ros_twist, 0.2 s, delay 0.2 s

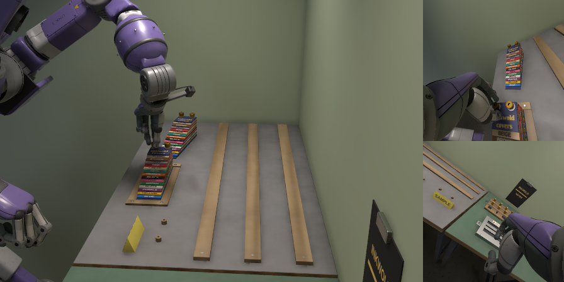R 348 -432 123, 0 0 -100, 100 0 0, 16, tips 17 25 107, 17 69 108, 6 44 74, -10 40 66. L 454 164 81, -1 1 -100, 47 -88 -1, 19, tips 15 -30 124, 24 -64 126, 6 -64 125, -10 -40 66. Base. Camera 706 -1086 558, -7 93 -35, 100 8 0

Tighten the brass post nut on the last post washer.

right_twist: {linear: {x: 0.000, y: 0.000, z: 0.000}, angular: {x: 0.00, y: 0.00, z: 0.00}}
right_gripper: {position: 0.016}
right_thumb: {thumb_x: 0.000, thumb_y: 0.000, thumb_z: 0.000}
right_index: {index_x: 0.000, index_y: 0.000, index_z: 0.000}
right_middle: {middle_x: 0.000, middle_y: 0.000, middle_z: 0.000}
right_ring: {ring_x: 0.000, ring_y: 0.000, ring_z: 0.000}
left_twist: {linear: {x: 0.000, y: 0.000, z: 0.000}, angular: {x: 0.00, y: 0.00, z: -0.13}}
left_gripper: {position: 0.008}
left_thumb: {thumb_x: 0.000, thumb_y: -0.007, thumb_z: 0.000}
left_index: {index_x: 0.000, index_y: 0.019, index_z: -0.005}
left_middle: {middle_x: 0.000, middle_y: 0.012, middle_z: 0.000}
left_ring: {ring_x: 0.000, ring_y: 0.000, ring_z: 0.000}
cmd_vel: {linear: {x: 0.000, y: 0.000}, angular: {z: 0.00}}
